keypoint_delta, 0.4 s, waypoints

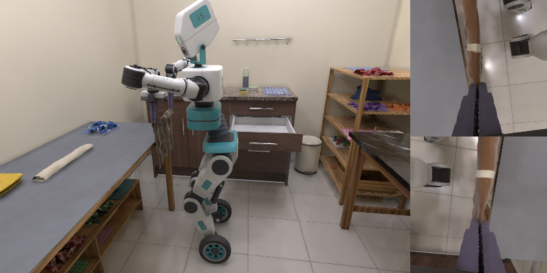R -247 401 1662, -7 100 2, -98 -7 17, 3. L -300 399 1340, -7 100 1, 98 7 -17, 3. Base. Camera 1351, -1 35 94, 100 2 0

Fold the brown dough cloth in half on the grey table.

R465546506505500498496499499 L464547506496499500505500499 B500500500
